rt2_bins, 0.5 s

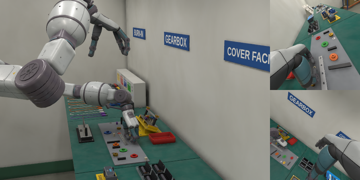R 630 -289 540, 0 0 -100, 100 0 0, 119, tips 21 -14 152, 30 130 154, 6 130 155. L 817 10 10, -1 3 -100, -21 98 3, 8, tips 24 -38 133, 26 -79 135, 8 -54 93. Base. Camera 266 -1655 691, 32 92 -22, 94 -34 -2

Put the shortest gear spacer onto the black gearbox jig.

0 128 128 128 128 128 128 0 128 128 128 128 128 128 128 128 128 128 127 124 128 128 128 237 128 128 128 128 128 128 128 128 128 128 128 128
